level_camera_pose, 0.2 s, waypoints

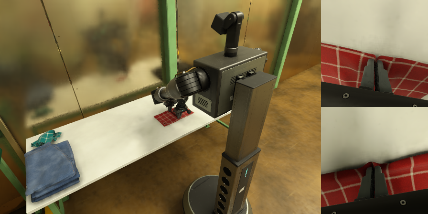R 16 949 1430, -9 98 15, 85 0 53, 4. L 89 948 1311, -14 97 22, -85 0 -53, 5. Base. Camera 964, -4 54 84, 100 7 0
R504737608491598515585500553004 L522737578486597522415500447005 B500500500

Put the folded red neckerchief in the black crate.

R504738608491598515585500553000 L522737578486597522415500447000
